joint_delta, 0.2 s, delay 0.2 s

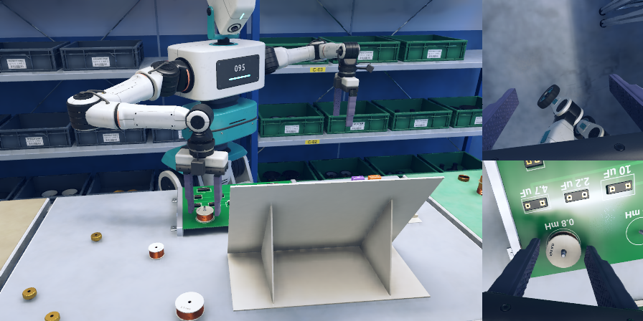R joints 66 77 -70 118 -96 90 -84, 376 -362 873, 0 0 -100, 83 56 0, 63. L joints 116 88 -106 124 -84 98 -90, 330 389 957, 0 0 -100, 80 -60 -1, 128. Torso joints 340. Base. Camera 1116 -953 1423, -65 65 -40, 70 71 0

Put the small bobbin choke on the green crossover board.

R513555530417537521365493 B500500500
